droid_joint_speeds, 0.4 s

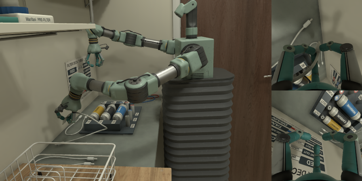R joints 102 14 -81 52 143 -137 0, 625 -137 316, 0 0 -100, 0 100 0, 32, tips 0 -25 133, 21 12 133, -21 12 133. L joints 70 40 -63 70 -134 79 15, 704 298 119, 47 -18 -87, 87 26 42, 10, tips 0 16 132, 7 -9 128, -6 -11 128. Torso joints 445. Base. Camera 269 1345 552, 7 -96 -27, -100 -5 -6

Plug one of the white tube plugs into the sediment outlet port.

[0.00, 0.00, 0.00, 0.00, 0.00, 0.00, 0.00, 0.77, 0.000, 0.000, 0.000, 0.000, 0.000, 0.000, 0.000, 0.000, 0.000, 0.09, -0.22, 0.02, 0.18, -0.07, 0.36, 0.75, 1.00, 0.000, -0.009, -0.001, 0.017, 0.004, 0.015, -0.018, 0.008, 0.017, 0.000, 0.000, 0.000, 0.000]
